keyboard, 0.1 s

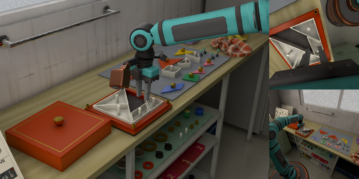R 35 608 1137, 0 100 0, 72 0 -69, 28. Base. Camera 1507, 0 46 89, 100 -1 0

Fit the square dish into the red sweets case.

> d9 w22
